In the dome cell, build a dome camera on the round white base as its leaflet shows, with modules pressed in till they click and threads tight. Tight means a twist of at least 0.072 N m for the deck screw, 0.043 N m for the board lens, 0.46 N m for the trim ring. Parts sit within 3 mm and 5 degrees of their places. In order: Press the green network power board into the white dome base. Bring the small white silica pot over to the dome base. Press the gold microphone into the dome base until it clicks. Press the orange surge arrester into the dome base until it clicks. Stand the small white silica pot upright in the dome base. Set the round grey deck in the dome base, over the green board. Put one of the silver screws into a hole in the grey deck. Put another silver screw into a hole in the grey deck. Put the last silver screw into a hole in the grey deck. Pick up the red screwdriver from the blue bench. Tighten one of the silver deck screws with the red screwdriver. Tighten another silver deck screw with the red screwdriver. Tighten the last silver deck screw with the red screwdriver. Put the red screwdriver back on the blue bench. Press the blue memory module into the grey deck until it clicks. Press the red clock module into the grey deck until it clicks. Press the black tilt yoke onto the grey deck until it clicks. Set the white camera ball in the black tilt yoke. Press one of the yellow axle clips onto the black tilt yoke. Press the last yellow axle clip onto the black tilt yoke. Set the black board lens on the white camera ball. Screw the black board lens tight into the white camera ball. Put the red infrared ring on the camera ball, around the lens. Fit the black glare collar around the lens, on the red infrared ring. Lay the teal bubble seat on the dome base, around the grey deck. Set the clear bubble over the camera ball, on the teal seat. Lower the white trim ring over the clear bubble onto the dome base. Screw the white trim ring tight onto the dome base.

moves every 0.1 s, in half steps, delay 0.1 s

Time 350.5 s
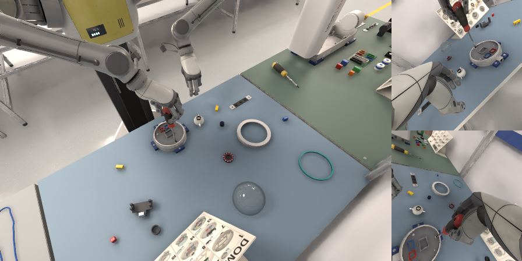C555 R473624356501600502592500460026t515528634i525569635m507570635r489565632e382524342 L488651415500600500461500592042t514478634i526420635m507420635r489456571e542552473

R500502498498602500500t493518495
R500502500498612502500t493518495e598502546
R500500502498614502500t493518495
R500500502496614502500t493518495
R498500500498614502500t493518495
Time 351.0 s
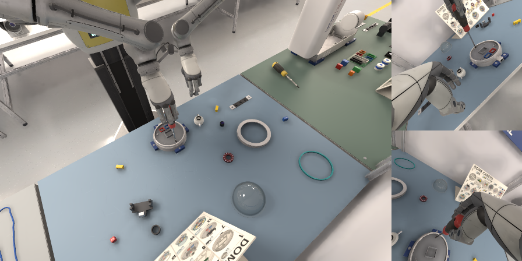C555 R473624355502600501530501405026t515528634i525569635m507571635r489565632e398524350 L488651415500600500461500592042t514478634i526420635m507420635r489456571e542552473

R496500500500614502500t493518495
R496500500500614502500t493518495
R496500500500614502500t493518495e558558526
R496500502500614502500t493518495
R496500502500614500500t493518495
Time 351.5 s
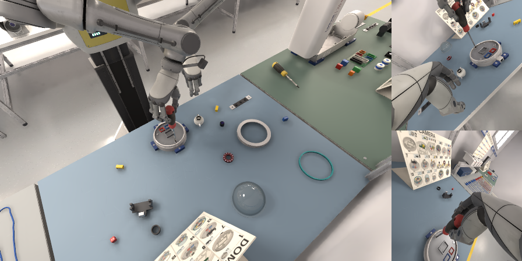C555 R473624355501600499433500425026t515528634i525569635m507571635r489565632e415535358 L488651415500600500461500592042t514478634i526420635m507420635r489456571e542552473

R494502500500614500500t493518495e524562504
R494502500502612500500t493518495
R494500502502612500500t493518495
R494500502502614498500t493518495
R494502500502614498500t493518495
